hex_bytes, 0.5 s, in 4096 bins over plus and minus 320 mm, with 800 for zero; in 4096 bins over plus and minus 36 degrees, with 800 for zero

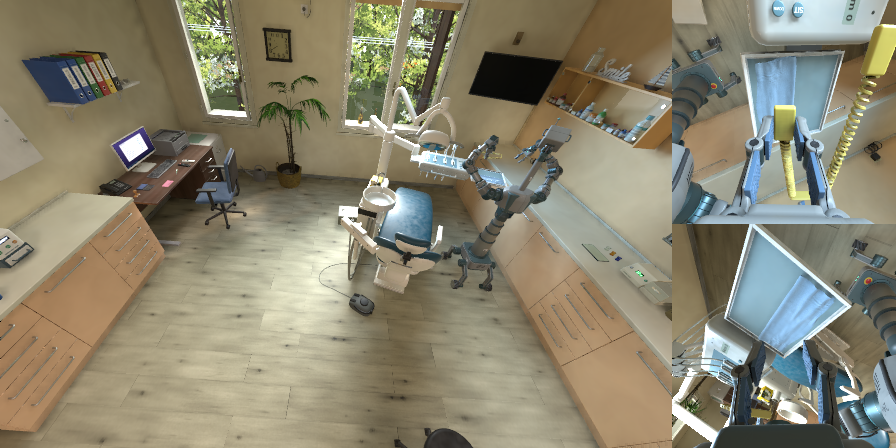R 1929 1071 2255, -31 92 24, 24 32 -92, 45. L 1604 1070 2276, 24 94 25, 33 -32 89, 23. Base. Camera 2419, 4 68 74, 100 -6 0

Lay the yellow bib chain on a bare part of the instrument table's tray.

8007FF80080080080089073B8D39D994A8947DEFFF800800800
